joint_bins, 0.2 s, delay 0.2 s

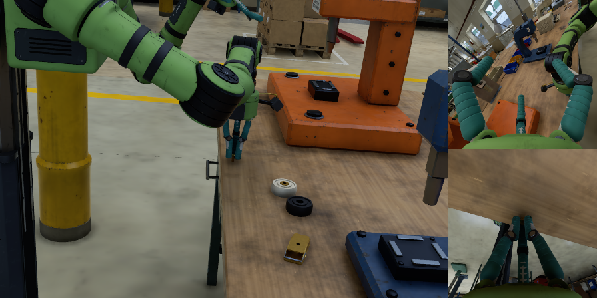R joints 61 13 -80 98 -117 97 28, 404 17 22, 0 0 -100, 80 -60 0, 10. L joints 15 28 20 136 -85 75 -26, 419 143 349, 48 -88 -7, -88 -47 -10, 102. Torso joints 774. Camera 312 -1116 481, 6 93 -37, 100 -3 9

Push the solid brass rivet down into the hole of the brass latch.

133 153 137 159 127 128 130 18 128 128 127 128 127 128 129 255 128
